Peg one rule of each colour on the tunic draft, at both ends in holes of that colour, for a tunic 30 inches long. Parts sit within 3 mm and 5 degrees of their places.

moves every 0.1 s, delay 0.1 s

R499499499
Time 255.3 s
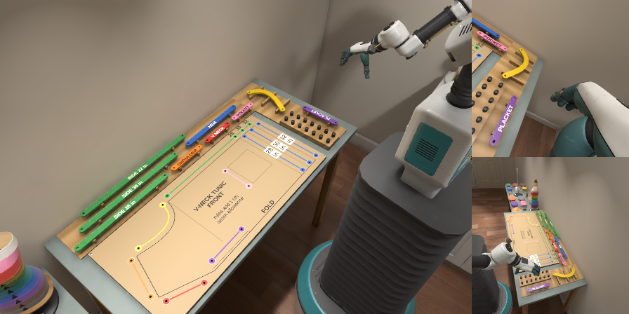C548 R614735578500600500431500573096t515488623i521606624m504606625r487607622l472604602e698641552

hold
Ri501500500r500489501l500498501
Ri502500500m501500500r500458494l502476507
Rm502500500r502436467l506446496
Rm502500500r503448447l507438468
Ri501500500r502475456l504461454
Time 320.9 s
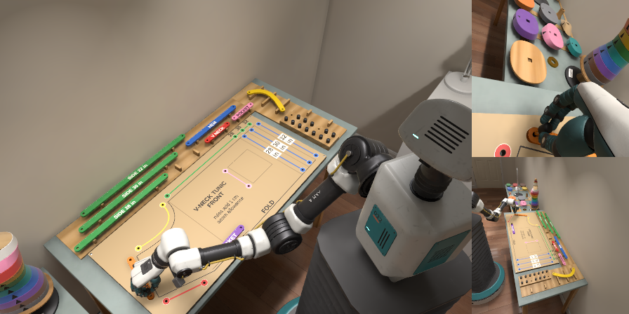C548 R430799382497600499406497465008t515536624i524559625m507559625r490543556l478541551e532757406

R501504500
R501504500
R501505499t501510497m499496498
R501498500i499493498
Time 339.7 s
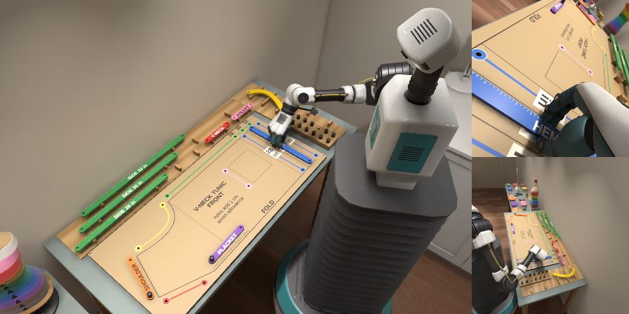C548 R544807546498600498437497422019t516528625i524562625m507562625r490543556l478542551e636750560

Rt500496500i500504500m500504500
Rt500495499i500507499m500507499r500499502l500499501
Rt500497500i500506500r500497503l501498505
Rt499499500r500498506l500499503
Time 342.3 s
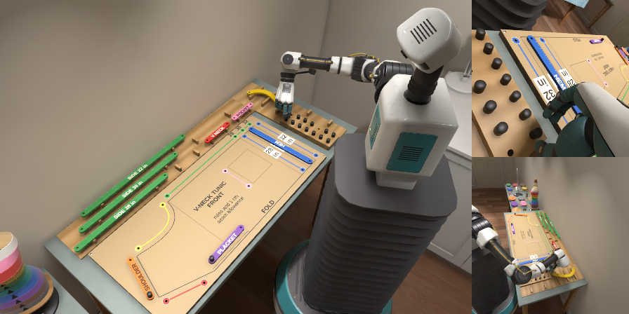C548 R554797584499600497484497401031t515524625i523570625m507570625r490540566l479539559e623733575

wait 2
R500498499t500505500i500495500m499496501
hold
Rm500495500
Rt500505499m500498499
Rt500501500m500498500
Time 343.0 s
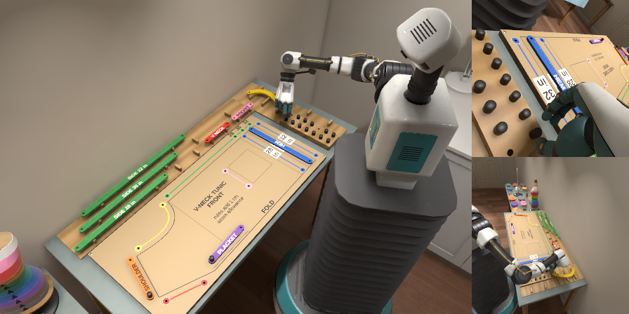C548 R554797584499600497484497401023t515528625i523566625m506566626r490540566l479539559e623733575

hold
hold
Rt500499500
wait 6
R502506498
R502513498500501500500
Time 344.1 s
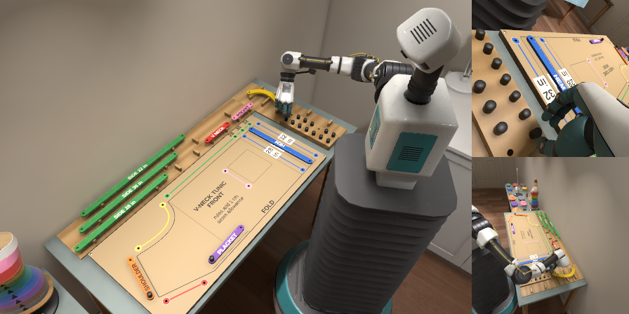C548 R554797584499600497484497401021t515529624i523565625m506564626r490540566l479539559e623733575

R502517499
R501514500
R500508499
R500502499
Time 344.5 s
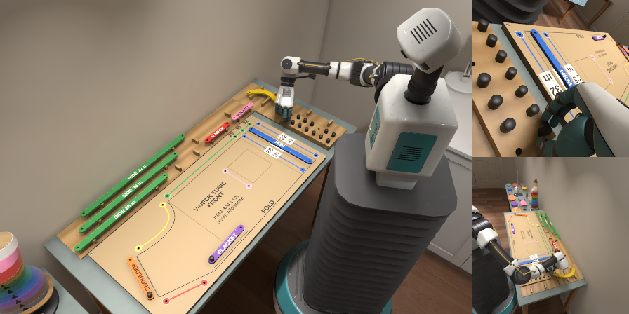C548 R554804584499600497483497401021t515529624i523565625m506564626r490540566l479539559e622737573

R500499499500500500500
hold
hold
Rt500505500i500495500m500494500
hold
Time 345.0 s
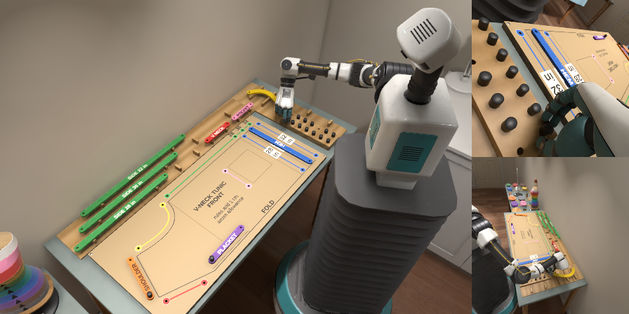C548 R554805584499600496483496401021t515529624i523565625m506564626r490540566l479539559e622738572

Rt500505500i500495500m500494500
Rt500505500i500495500
Rt500504498i500499499m500498498
Rt500506498i500499499m500497498r500500498l500500498
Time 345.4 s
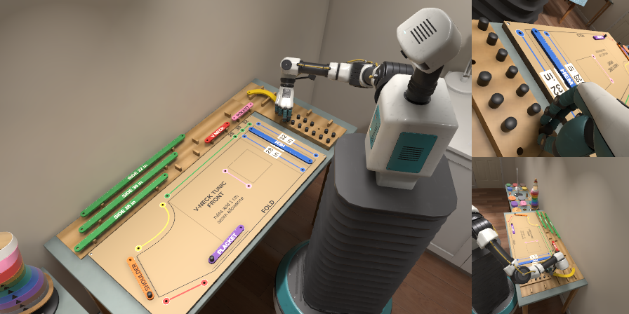C548 R554804584499600496483496401010t515534625i523559626m506559626r490540566l479539559e622738572

Rt500504498r500500497
Rt500505499i500498500m500496499l500500497
Rt500505498i500498499m500496498r500500497
Rt500506498r500500497l501501498
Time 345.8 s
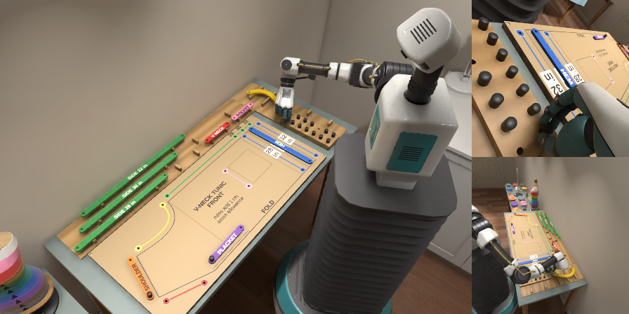C548 R554804584499600496483496401010t516534624i524559625m506559626r490540563l479539557e622738572

R500493498t500507498i499497499m500494498l501501498
R500484498r500500497l501501498
R499474499l500500498
R498468499
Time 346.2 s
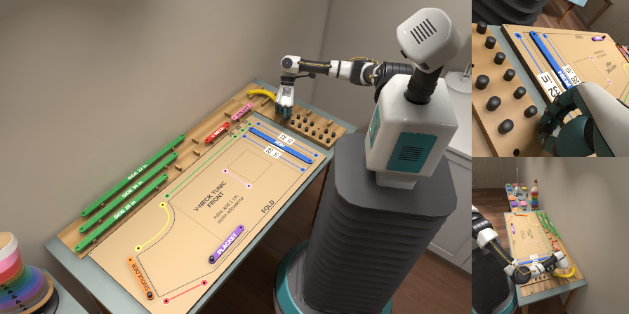C548 R554801584499600497483497401009t516534624i523558625m507558625r491540560l479540554e623736573

R489470495500502500500m499495498r500501498l500500498
R474479490500506500500
R460488485500510500500
R452495482500513500500i500498500m500496498r499501499l500501499
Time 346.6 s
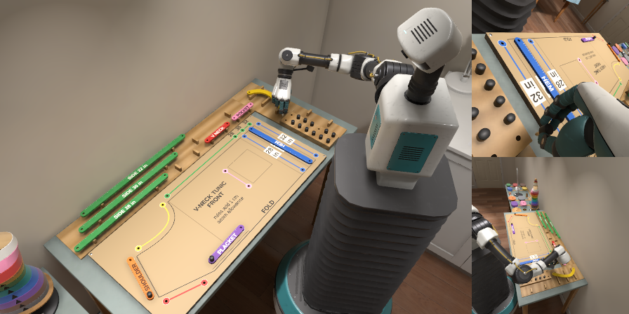C548 R548791582499600497478497402009t516534624i523558625m506558626r491541557l479540552e622732576

R449498481500514500500
R449499481500514500500
R451499482500513500500t500509498i500497499m500495498r500502499
R455500483500512500500t500510497m500494497
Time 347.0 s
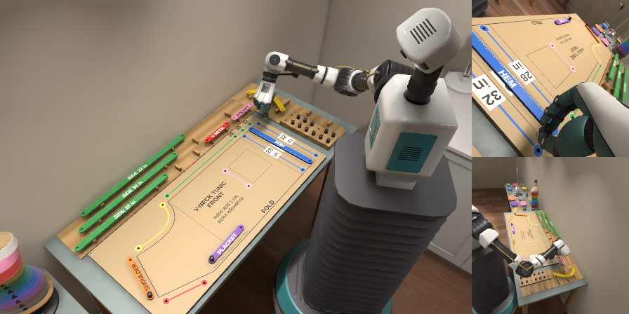C548 R528791575499600496460496408009t516535624i524558625m506558625r490542557l478541552e608743567

R466504487501509500500
R481509492501505501500i499497499
R492509496t499508498i499498499
R499505498t499506498m499495498
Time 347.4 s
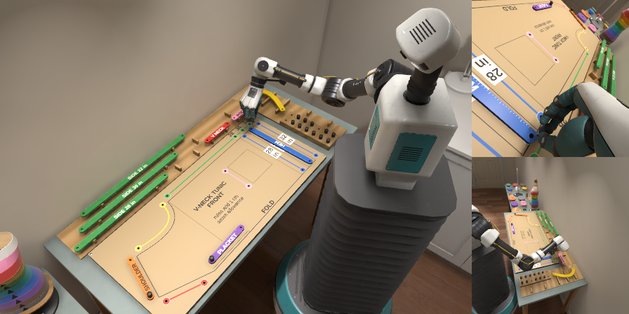C548 R515794570499600497451496413008t516535624i524558625m507558625r490543556l478541551e595748558

hold
Ri500499499
hold
hold
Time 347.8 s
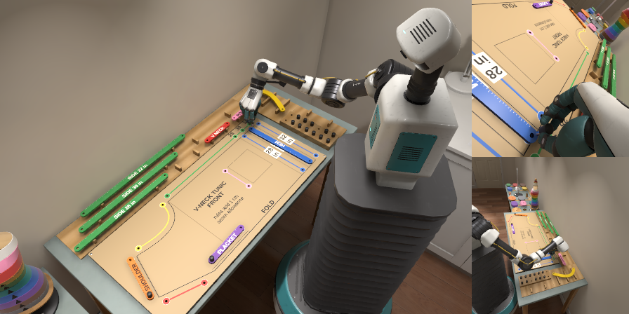C548 R515795570498600497451496413009t515535624i524558625m506558625r490543556l478541551e595749558

R501500499
R501503499
R500505498
R500504498
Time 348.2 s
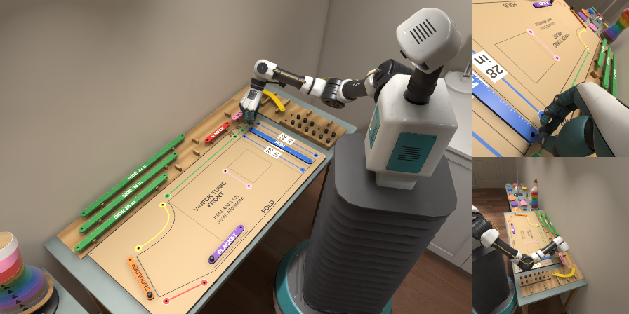C548 R515796570498600497451496413009t515535624i524558624m506558625r490543556l478541551e595749557

R500504498t500507498i499498500
R501504499t500508498
R501505498m500494498
R501504499
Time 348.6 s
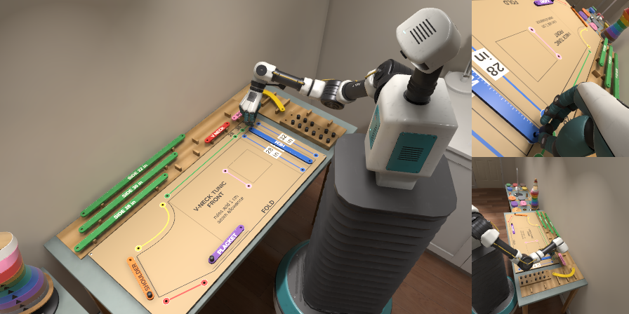C548 R515798570498600497451496413008t515535624i523558625m506559625r490543556l478541551e594750556

hold
R502500500
R502500500
R502502500
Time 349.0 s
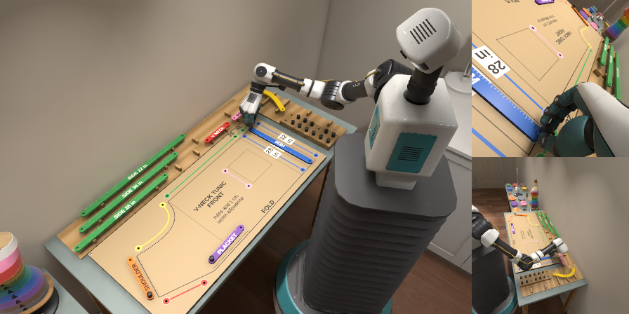C548 R515800570498600497451496413008t515535624i523558625m506558626r490543556l478541551e594750556

R501503499
R501498499t500509497i500497499m500493497
hold
hold
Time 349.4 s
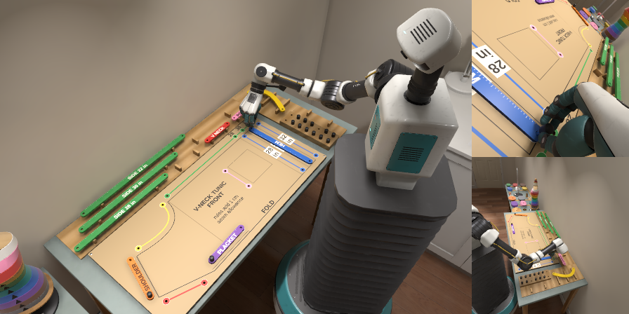C548 R515800570498600497451496413008t515535624i524558625m506558626r490543556l478541551e594750556

Ri499497499
hold
hold
R500501499
R500504499t500514495i499494498m500491495
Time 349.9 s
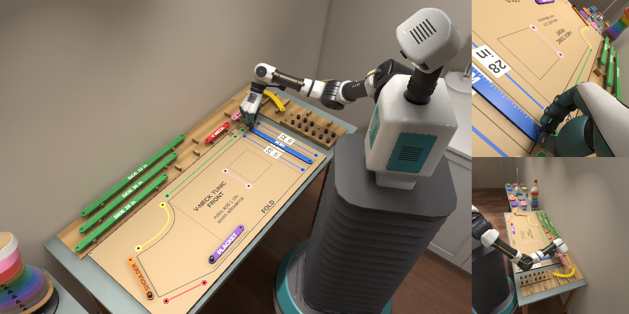C548 R515800570498600497451496413008t515535624i523558625m506558626r490543556l478541551e594750556

R501506499t500516494m500490495
R501508499i499494498
R501510499
R501511499500501499500
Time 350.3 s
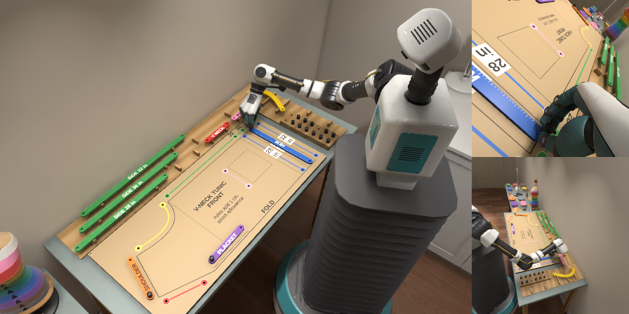C548 R515801570498600497451496413007t516536623i523558625m507558625r490543556l478541551e594750556

R501511499
R501511499
hold
hold
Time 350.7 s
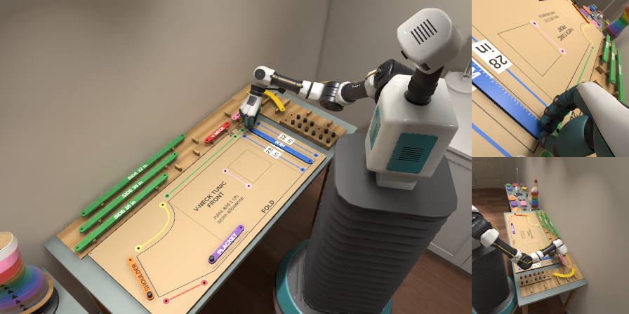C548 R515804570498600497450496413007t516536623i523558625m507558625r490543556l478541551e593751555

hold
R501502499t500512497i499496499m499492497
R501500499t500504499i500498500m500497499
R500496499t500499500i500501500m500501500
R500492498t500497500i500503500m500503500
R500485498t500496500i500504500m500504500
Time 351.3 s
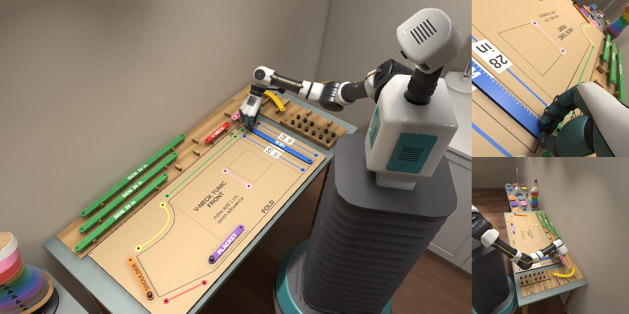C548 R515804570499600497450496413009t516535624i524558625m507559625r490543556l478541551e593751555

R501481499
R501484505i500502500m500503500
R501492511t500499500i500502500r500500503l500499504
R500497512t500498500i500502500r500499504l500499503
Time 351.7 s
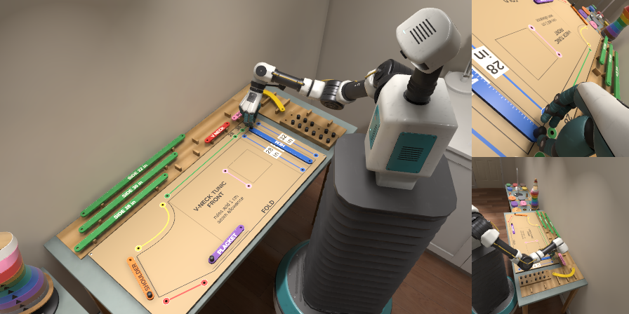C548 R515799571499600497450497413017t516531624i524562625m507563625r490543556l478541551e594750556

R500499508m500501500r500498507l501498504
R500499504i500501500r500499504l501499504
Ri500501500r500500503l500499504
Rr500500502l500500503
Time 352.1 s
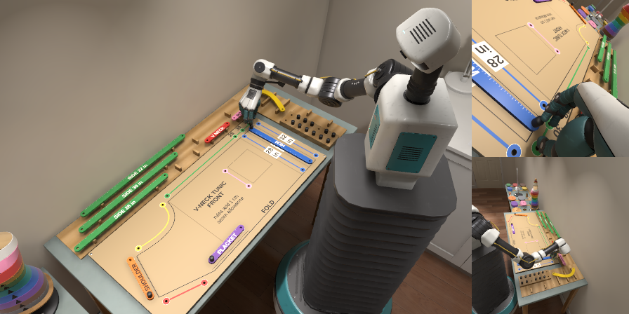C548 R515799575499600497450496413020t515529624i524564625m507565625r490541562l479539556e592748558

R501498498
Rr500500502
R501499498r500499501
R501501498500499501500r500499501l500500501
R501503498r500499501
